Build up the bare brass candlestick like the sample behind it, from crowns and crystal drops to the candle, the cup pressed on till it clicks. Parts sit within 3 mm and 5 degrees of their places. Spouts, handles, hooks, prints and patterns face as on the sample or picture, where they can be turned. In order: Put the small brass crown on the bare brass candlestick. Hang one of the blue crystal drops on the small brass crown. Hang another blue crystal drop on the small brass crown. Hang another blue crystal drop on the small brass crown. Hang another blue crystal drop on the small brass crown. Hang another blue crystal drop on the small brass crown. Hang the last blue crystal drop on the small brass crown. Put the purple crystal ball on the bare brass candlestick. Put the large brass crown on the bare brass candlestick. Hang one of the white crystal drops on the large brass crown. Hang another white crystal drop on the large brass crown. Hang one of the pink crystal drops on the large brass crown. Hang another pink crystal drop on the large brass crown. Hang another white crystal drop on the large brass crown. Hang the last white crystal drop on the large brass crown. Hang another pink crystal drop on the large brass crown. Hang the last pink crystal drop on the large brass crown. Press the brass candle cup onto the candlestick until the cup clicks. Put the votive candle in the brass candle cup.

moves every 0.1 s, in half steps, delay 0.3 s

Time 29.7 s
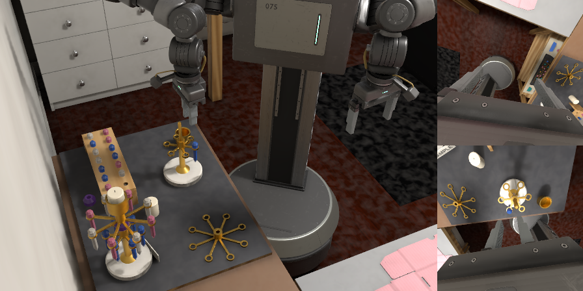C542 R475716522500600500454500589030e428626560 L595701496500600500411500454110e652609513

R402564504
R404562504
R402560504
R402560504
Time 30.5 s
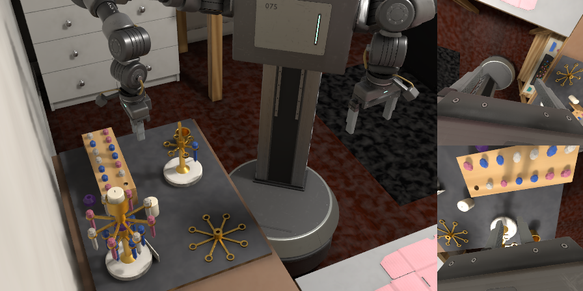C542 R436736523501600500454500589030e411645574 L595701496500600500411500454110e652609513

R466540500e489540507
R489524500e495526502
R497510501e497514503
hold
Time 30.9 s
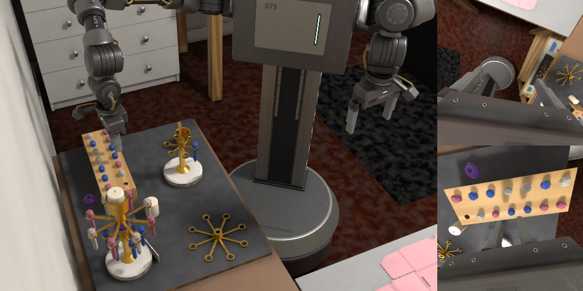C542 R422747524501600500454500589030e408652577 L595701496500600500411500454110e652609513

hold
hold
hold
R503516499
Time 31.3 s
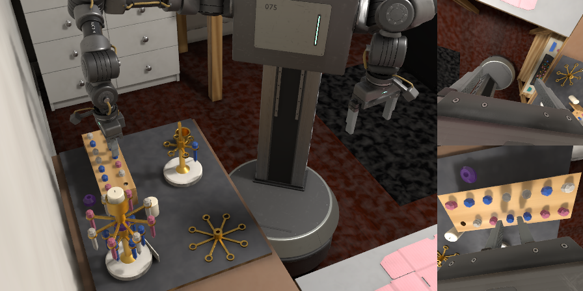C542 R421749524500600500454500589030e407654577 L595701496500600500411500454110e652609513

R504528500
R504530501
R502520501
R500510500
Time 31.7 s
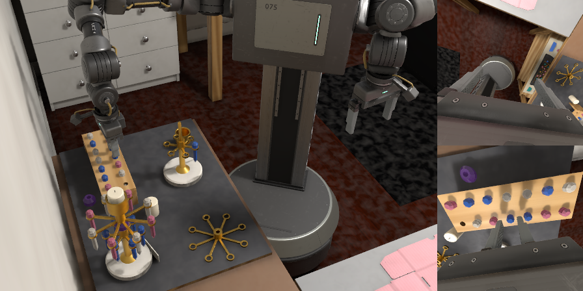C542 R421751524500600500454500589030e407655577 L595701496500600500411500454110e652609513

hold
hold
R500500500500500500479
hold
